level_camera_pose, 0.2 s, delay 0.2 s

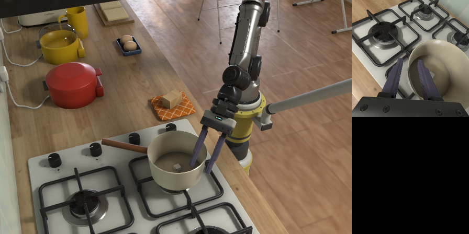R 69 739 664, -37 70 -60, -89 -10 44, 33. Camera 849, 1 66 76, 100 -1 0
R517685416463570440411490544033

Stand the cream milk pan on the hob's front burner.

R518683416463571440411490544034
